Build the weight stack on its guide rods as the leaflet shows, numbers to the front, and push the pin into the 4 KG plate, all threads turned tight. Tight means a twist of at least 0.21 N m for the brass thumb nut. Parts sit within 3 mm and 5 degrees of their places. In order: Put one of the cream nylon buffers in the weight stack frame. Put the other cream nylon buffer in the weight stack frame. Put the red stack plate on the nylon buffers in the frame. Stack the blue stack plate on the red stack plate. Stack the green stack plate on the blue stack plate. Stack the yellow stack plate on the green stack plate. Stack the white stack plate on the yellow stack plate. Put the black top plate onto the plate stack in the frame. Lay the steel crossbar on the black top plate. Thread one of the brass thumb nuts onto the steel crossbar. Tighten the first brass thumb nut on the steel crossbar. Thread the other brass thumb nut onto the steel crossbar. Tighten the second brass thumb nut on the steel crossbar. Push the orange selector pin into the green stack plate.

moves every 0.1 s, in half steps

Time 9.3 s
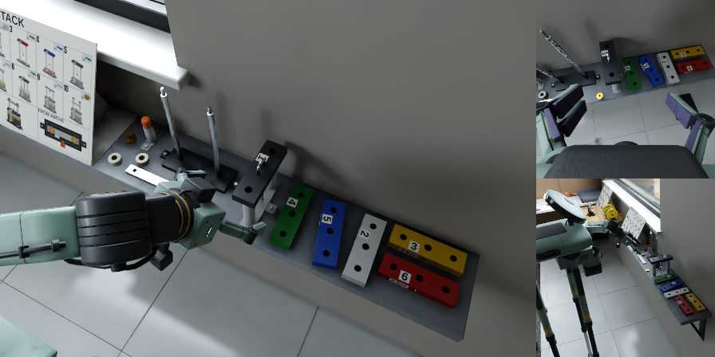C555 R491636331539575554581500441120e382620295

R472518472480476509500e513482513
R475514478484480509500e512486512
R479510480486484508500e510488508
R484508484491486508500e510486508
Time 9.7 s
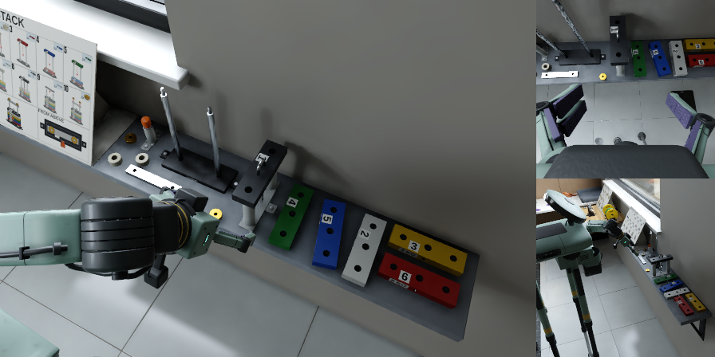C555 R486639326527582550588499453120e383617297

R489504490494490506500e506488506
R494504494e504496502
R496502498498498501500
hold
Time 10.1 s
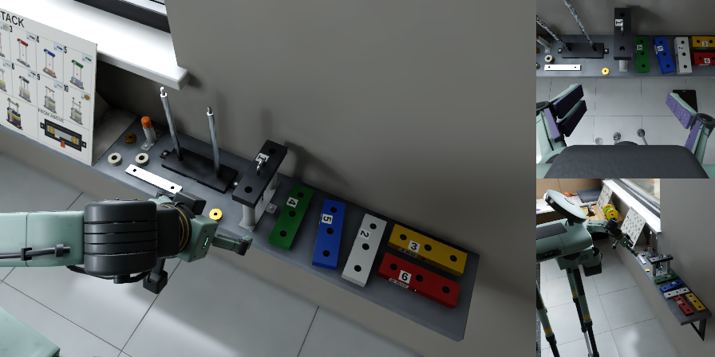C555 R485639325524584549590500456120e384616297

hold
hold
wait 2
R483512522500500500460
R465524546500500500460
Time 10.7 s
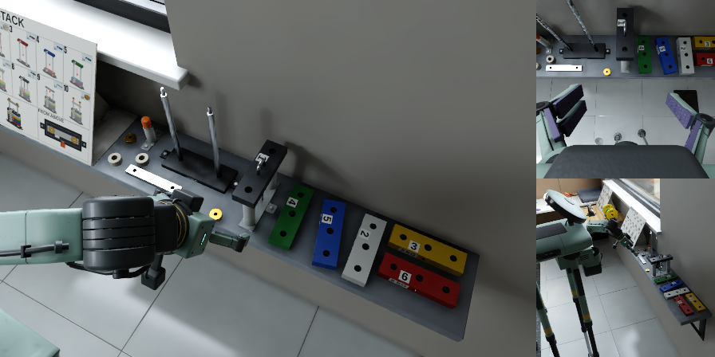C555 R483641328524584549590500456119e383618297

R446538569498500501460
R437546581498500501460
R428552591498500501460e468590470
R428550591500500500460e476578468
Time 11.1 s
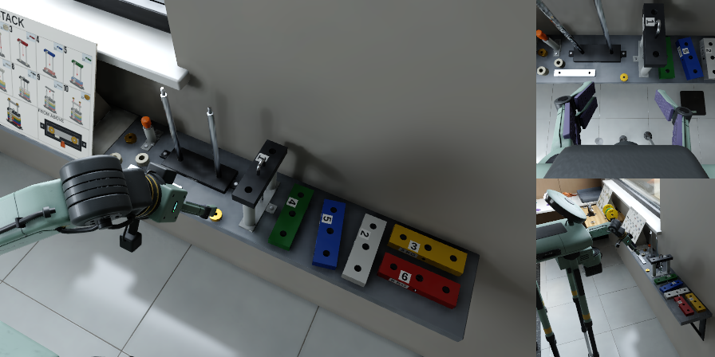C555 R469650346524585547589499455088e377636293

R428550591501498502460
R428550591501498502460
R428552591e494552482
R427552592501500502500e496544486
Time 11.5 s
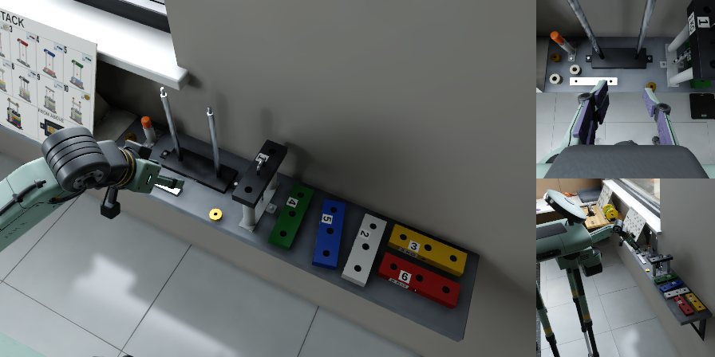C555 R454661365524585547590499456051e375649289

R427550592499500503500e499536494
R427550592e505532504
R428550594e509532511
R430550590501498502500e508524514
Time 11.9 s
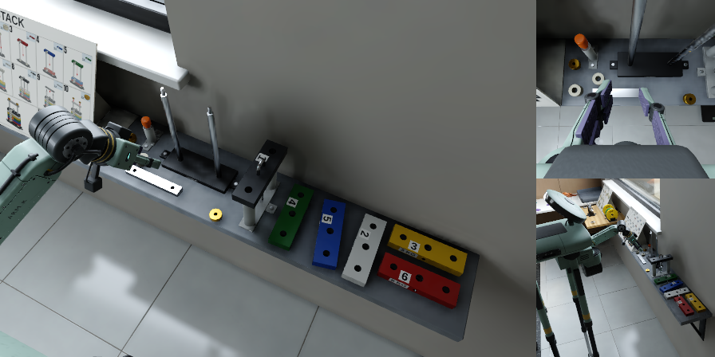C555 R439672384524586546589499455043e376657289

R441544577
R452534561
R465522544
R476516530
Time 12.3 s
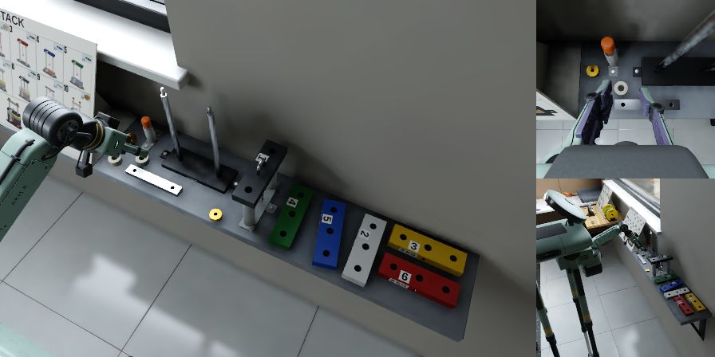C555 R430679395523586546590500456043e378660292

R489508516
hold
hold
hold
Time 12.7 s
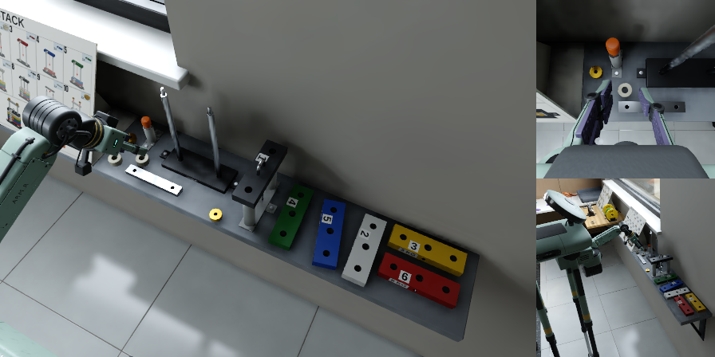C555 R429679397523586546590500456043e378660293

hold
R501518506
R503538510498500501500
R504546511e505518501
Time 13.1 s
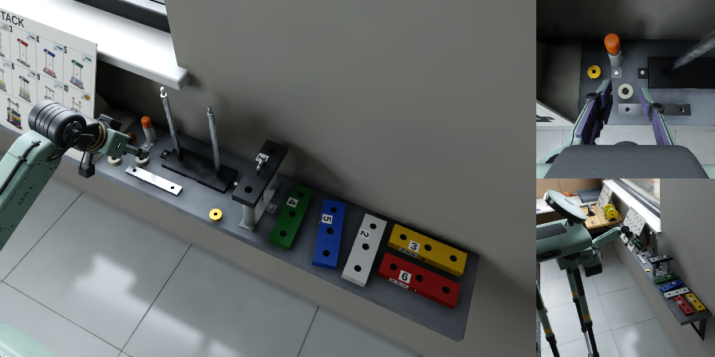C555 R430684398523586546590500456043e379662293

R504544511e504516500
R503538510e504518500
R505536509e504520500
R503522505e503510501
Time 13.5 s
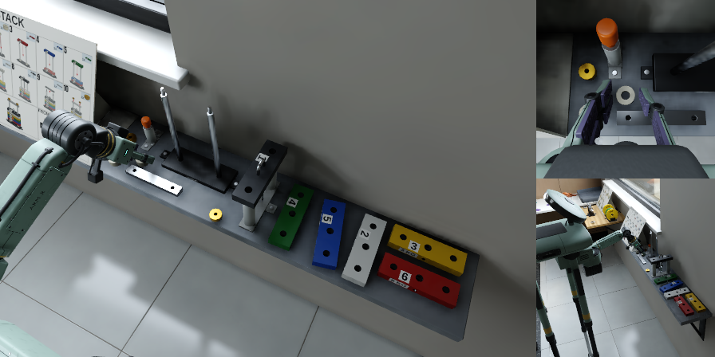C555 R431692400523586546590500456043e380666294

hold
hold
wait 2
R500500500500500500481
hold
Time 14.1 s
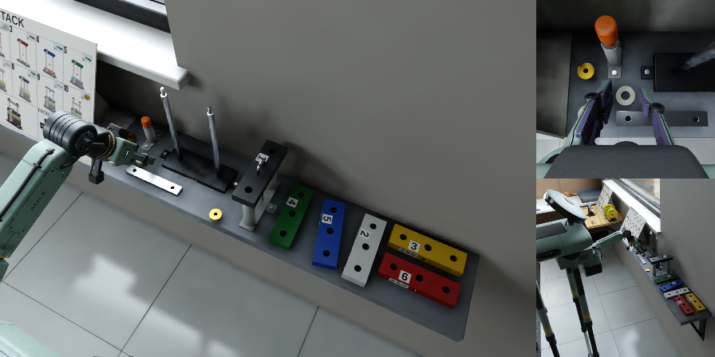C555 R431692400522586546590500456042e380666294

hold
hold
hold
hold
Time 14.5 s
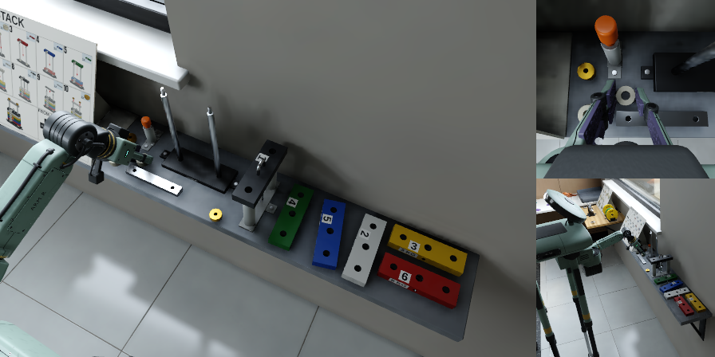C555 R431692400522586546590500456031e380666294

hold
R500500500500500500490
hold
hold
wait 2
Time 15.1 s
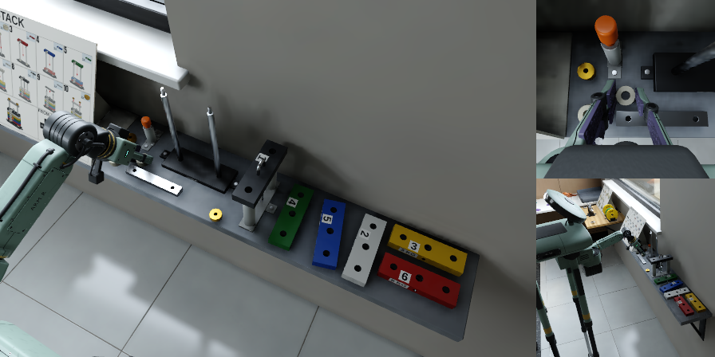C555 R431692400522586546590500456031e380666294

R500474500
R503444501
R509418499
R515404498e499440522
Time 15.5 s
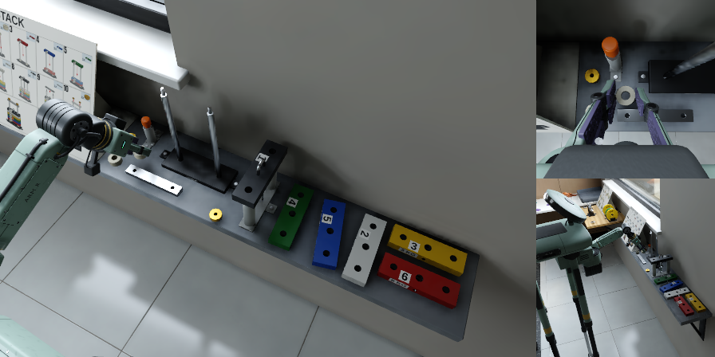C555 R431682400522586546590500456031e380661296

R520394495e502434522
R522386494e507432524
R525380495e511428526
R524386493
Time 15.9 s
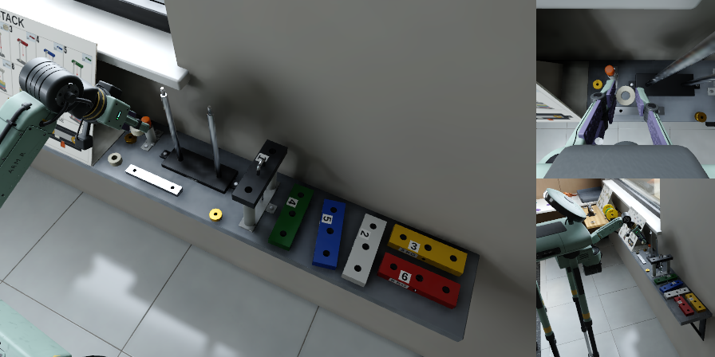C555 R436659399522586546590500456031e381647301

R526384494e518430527
R527386495e523422524
R536394498e529424525
R544408500
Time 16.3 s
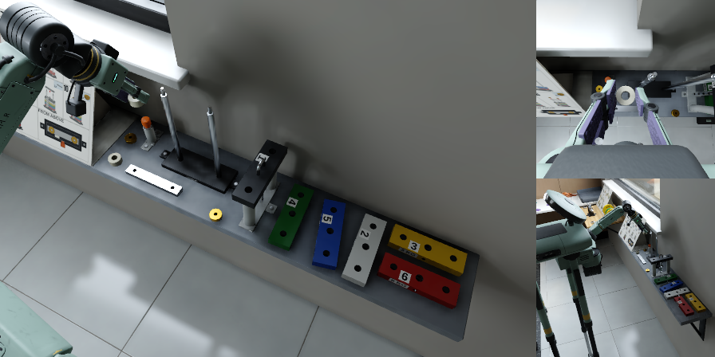C555 R442635398522586545590500456031e386631306

R551434507
R553470511
R545496513
R532510511
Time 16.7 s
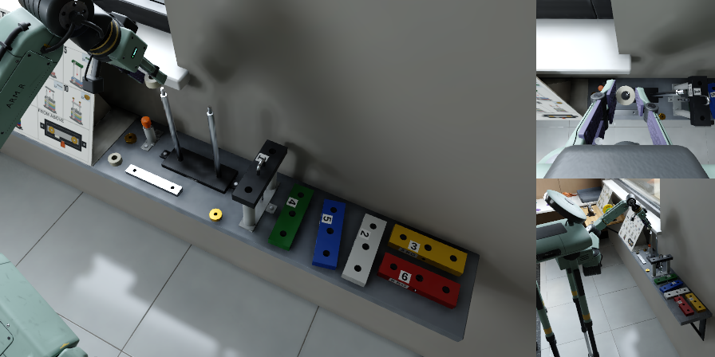C555 R452626399522586546590500456031e392624313

R516510507
hold
hold
hold
hold
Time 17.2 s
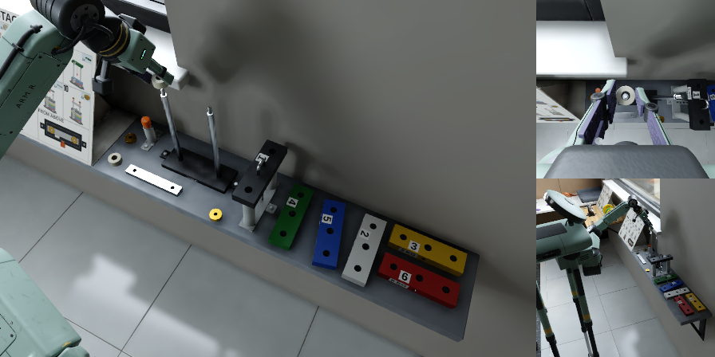C555 R454628400522586546590500456031e393625314

R500508500
R501516497
R500520500e491508493
R500520500
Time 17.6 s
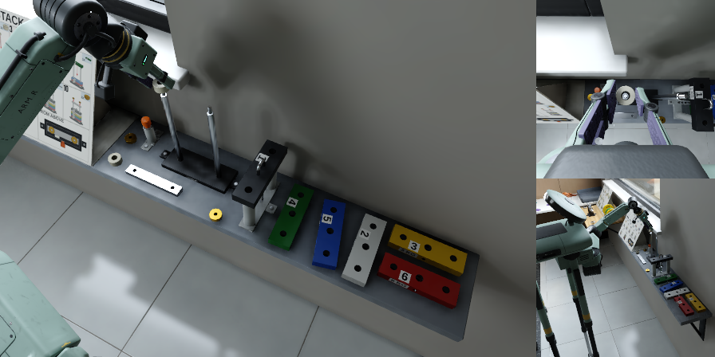C555 R454631400522586546590500456031e392626313

R500520500
R500522500
R500520500
R500518500
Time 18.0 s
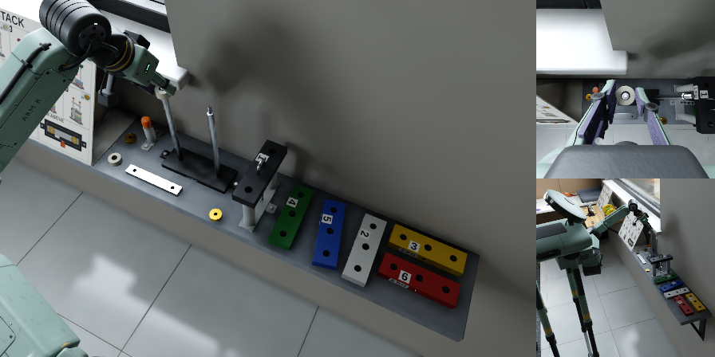C555 R454635400522586546590500456031e391629313

R500510500
R500506500
hold
hold
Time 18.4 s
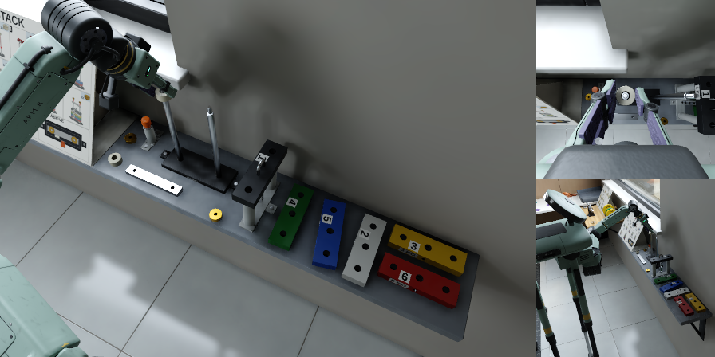C555 R454636400522586546590500456031e390630313

R500528500
R500556500e490528494
R498580501e484542489
R500584500e483550487
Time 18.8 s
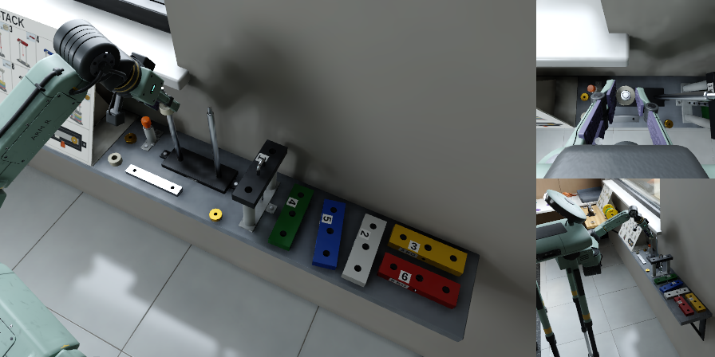C555 R454648400522586546590500456031e388635311

R500588500e487550489
R500588500
R500592500
R500590500
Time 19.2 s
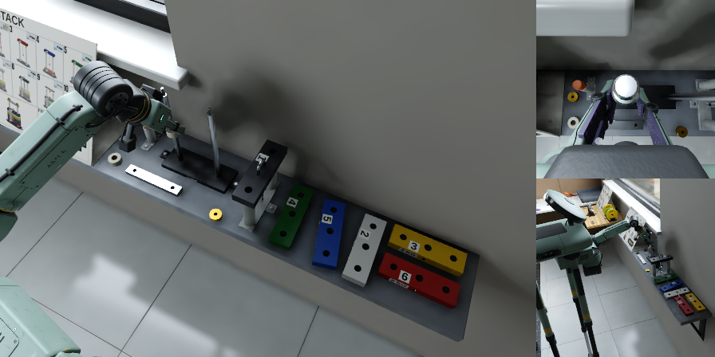C555 R454667400522586546590500456031e386646309

R500590500e491546484
R500586500
R500576500
R499562498
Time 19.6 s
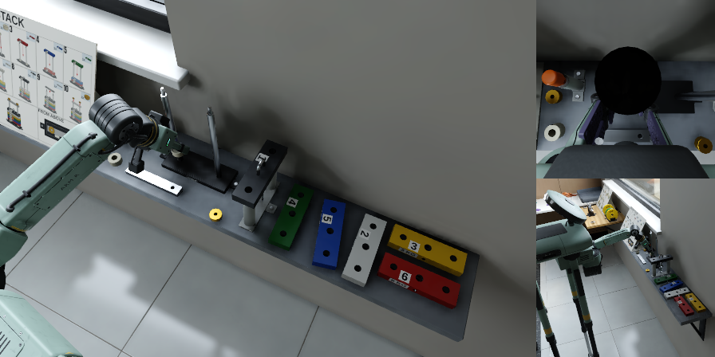C555 R454684400523586546590500456031e384656306

R499546498
R500530500
R500516500
hold
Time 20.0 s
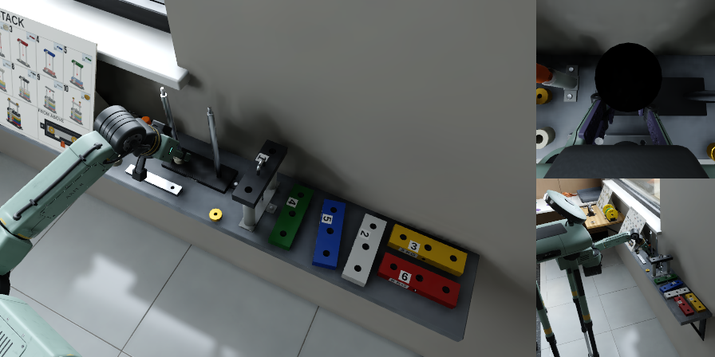C555 R454689400523586546590500456030e384661305

hold
R500500500498500501512
R500498500
R500494500
R498488497
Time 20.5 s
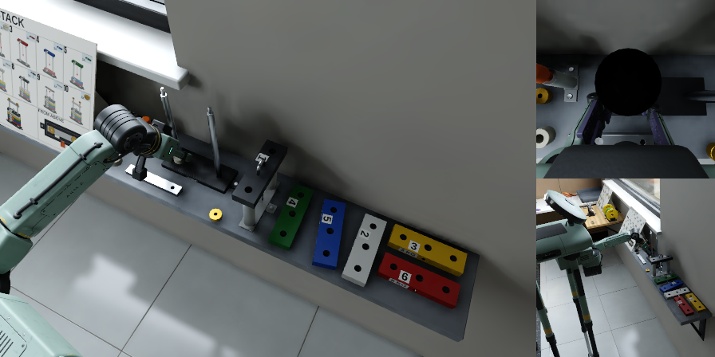C555 R454689400522586546590500456042e385660305

R485478479500496500500e487484482
R468470458497488499500e479482468
R447470450491468501500e472474461
R435478452487450501500e480472470
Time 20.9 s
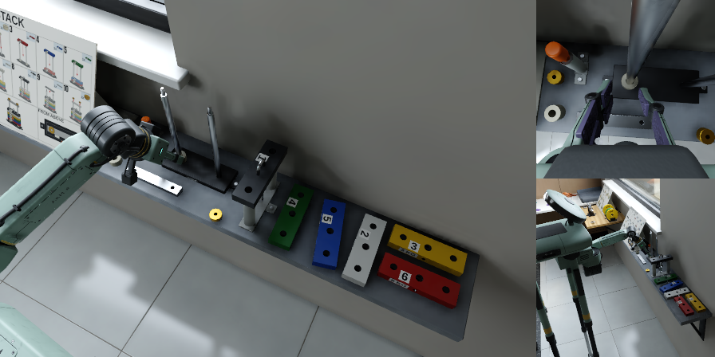C555 R448684393517587546594499466043e381657300

R432482468487436501500e488466484
R436486482489432502500e496466498
R441492498492428502500e502468511
R443492510496426505500e510466529
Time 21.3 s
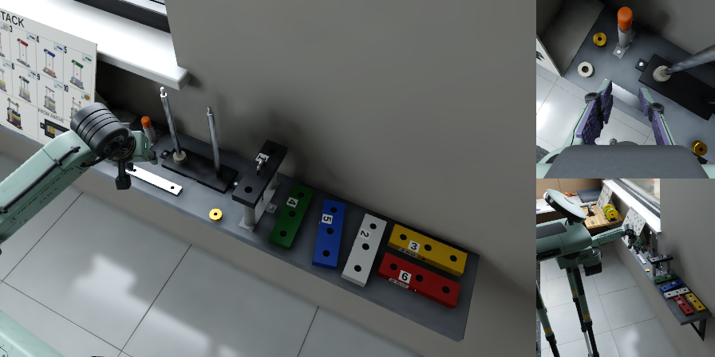C555 R435681389496591542599499513043e379650298

R453494523499428505500e521468539
R459494529501430506500e527470547
R460498531504428507500e530472547
R462498530507432508500e528454539
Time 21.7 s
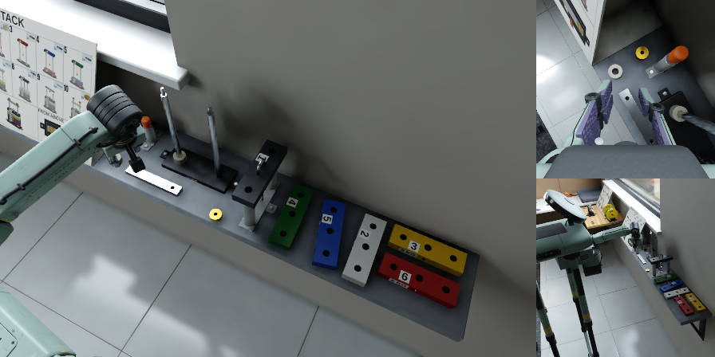C555 R425680394472590534579502561043e384644307

R466498525507442508500e524446530
R469496518509450507500e522444522
R477498511509462507500e519460517
R483498507506476506500
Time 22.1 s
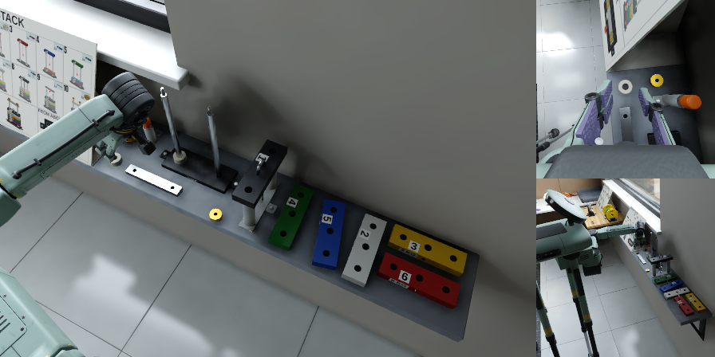C555 R419679398457587525552501586043e389634312

hold
R497500502
hold
hold
hold
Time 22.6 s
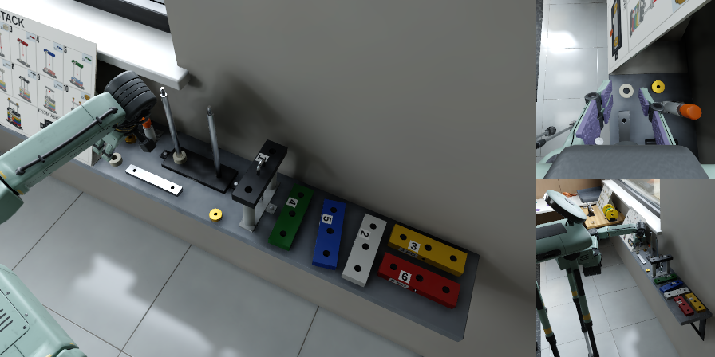C555 R417679398454586524548501588043e390633313

R498520504502500499500
R494538506
R492548507
R490544506
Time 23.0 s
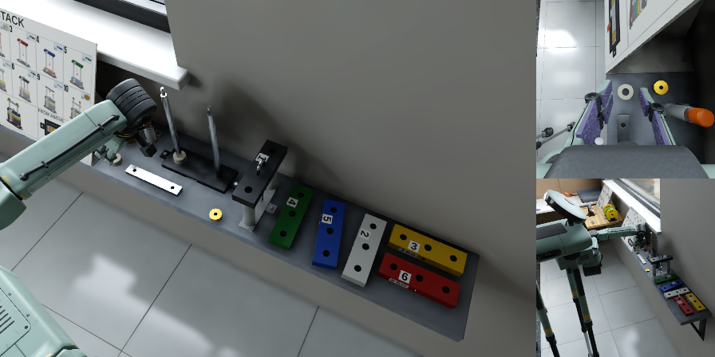C555 R416685399455586525547500588043e389637313

R491542505
R491534505e497514499
R495520503e501500502
Re500500500
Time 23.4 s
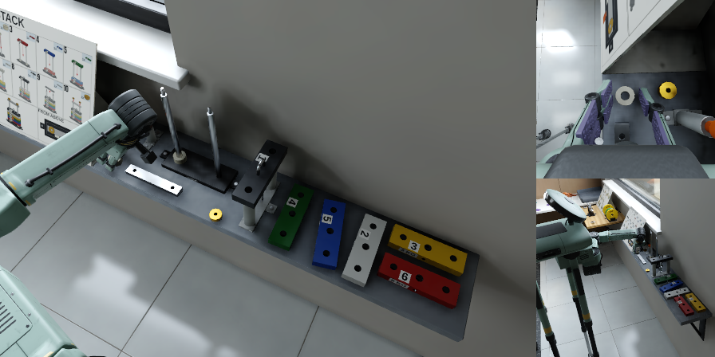C555 R415692400455586525547500588043e389640313

hold
hold
R500500500500500500482
hold
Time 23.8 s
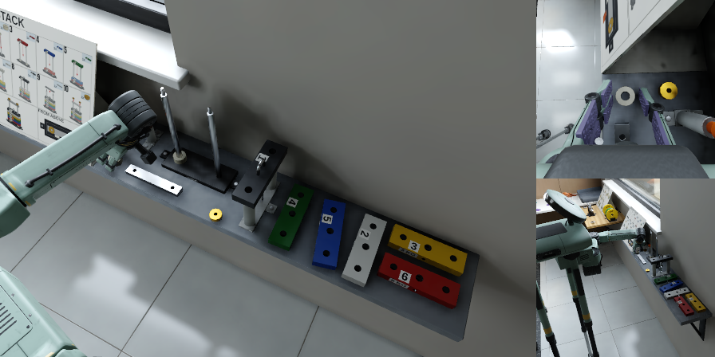C555 R415692400455586525548500588042e389640313

hold
hold
hold
hold
R500500500500500500494
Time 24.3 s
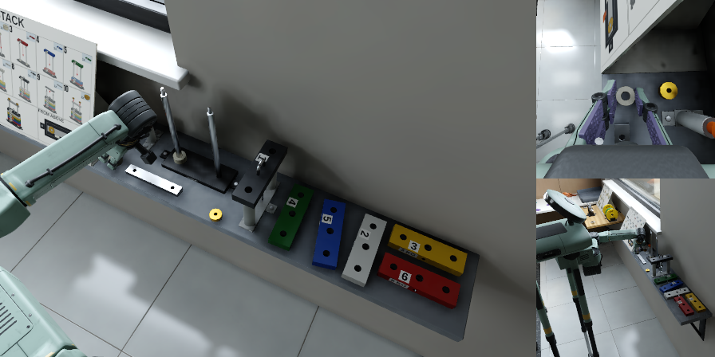C555 R415693400455586525548500588029e389640313

hold
hold
hold
hold
R503472498500502500500
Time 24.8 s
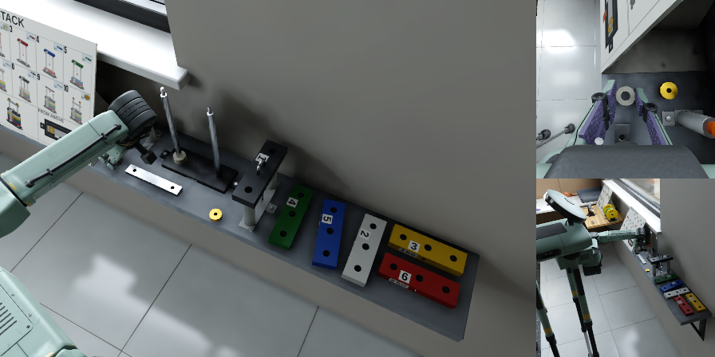C555 R415693400455586525548500588029e389640313

R510442497499506498500
R531418489495526496500e495458487
R553410480491544493500e494450482
R569406476491556493500e493456481
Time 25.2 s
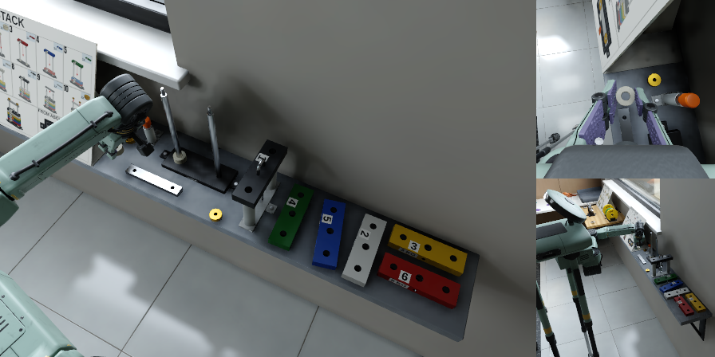C555 R421678398461587530562501579029e388633310

R578404475491562493500e495464484
R581404476491562493500e502466492
R583402475491562493500e505470497
R584404476497560495500e511470503
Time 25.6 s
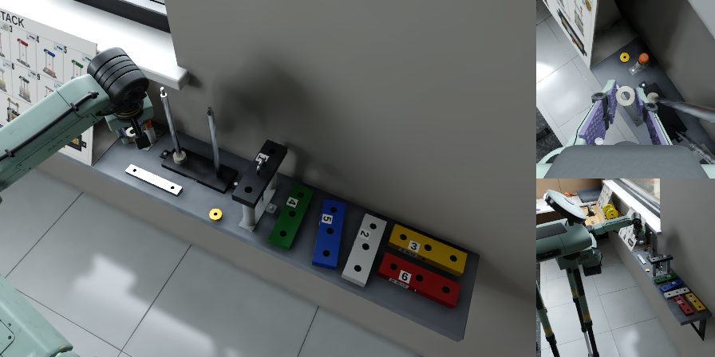C555 R437657393480591538590501544029e388626308

R584406476500560496500e513472506
R588406476502558496500e519472512
R589406478504558495500
R592416483507558496500
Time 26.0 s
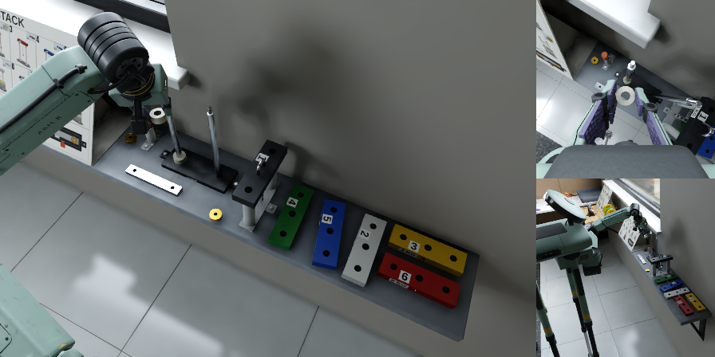C555 R456637388500590543600498503029e391620310

R594426486508558498500
R590452496511554498500e529494529
R582478505511548498500
R558502512509534499500
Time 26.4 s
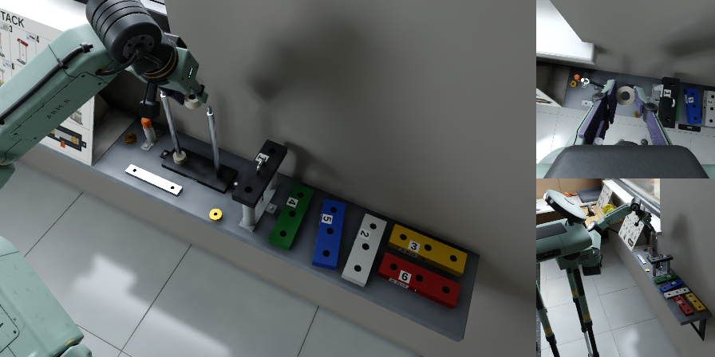C555 R474626386518587545594499465029e397619317

R538512513506522499500
R517510506504510500500
R505504501
hold
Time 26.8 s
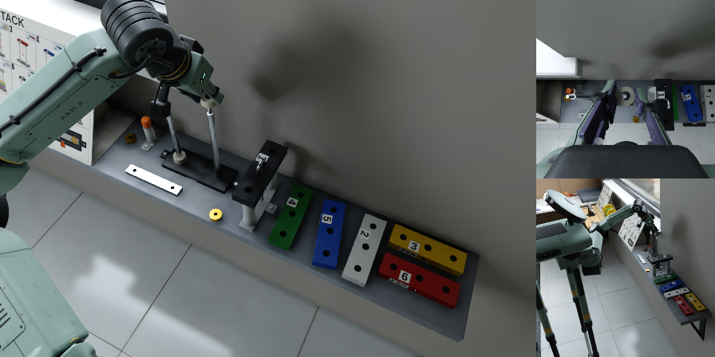C555 R479628388523586546590500456029e399621319

hold
hold
hold
R500508500
R498516501
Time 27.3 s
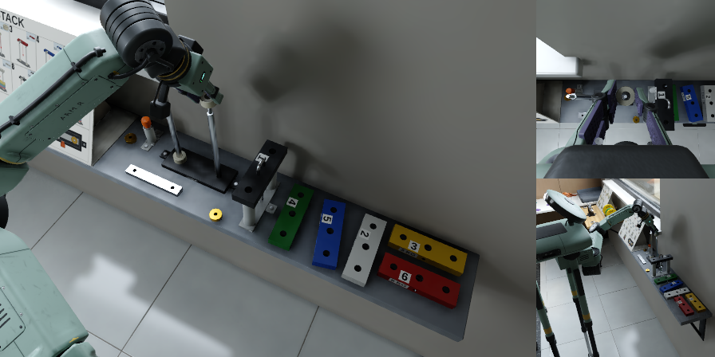C555 R479628388523586546590500456029e399622319

R497520499
R499520498
R502520499
R500520500499500498500
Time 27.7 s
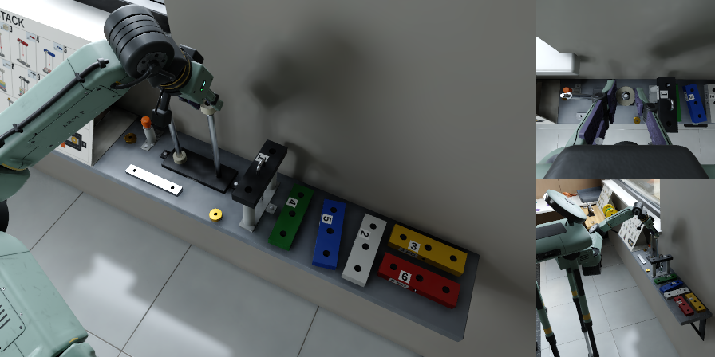C555 R479633388522586546590500456029e398624319

R500518500
R500516500e492506495
R500510500
hold
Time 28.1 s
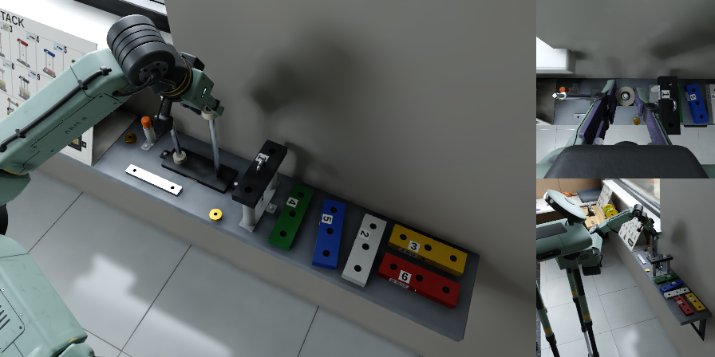C555 R479636388523586546590499456029e396626318

R500502500
hold
R500504500
R500526500
